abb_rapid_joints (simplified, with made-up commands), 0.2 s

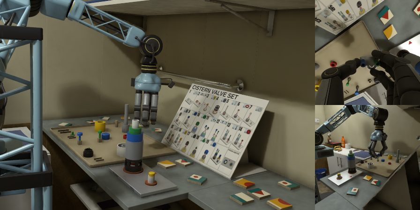R joints 15 50 -72 102 49 69 103, 343 -572 146, -4 2 -100, -90 43 4, 50, tips 0 -30 174, 30 19 175, 0 43 179, -30 19 175. Torso joints 499. Base. Camera -818 -86 447, 89 -41 -19, -40 -91 6
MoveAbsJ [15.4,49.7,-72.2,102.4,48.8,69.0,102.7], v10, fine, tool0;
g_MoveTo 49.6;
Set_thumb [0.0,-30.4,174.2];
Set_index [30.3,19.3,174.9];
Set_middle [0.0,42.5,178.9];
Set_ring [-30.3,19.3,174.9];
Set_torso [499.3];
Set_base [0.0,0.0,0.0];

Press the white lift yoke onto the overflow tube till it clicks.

MoveAbsJ [12.3,44.3,-74.8,107.7,43.9,67.4,94.7], v300, fine, tool0;
g_MoveTo 35.1;
Set_thumb [0.0,-13.1,168.8];
Set_index [30.3,19.5,175.1];
Set_middle [0.0,13.7,172.7];
Set_ring [-30.3,19.2,175.0];
Set_base [-0.1,0.0,0.0];
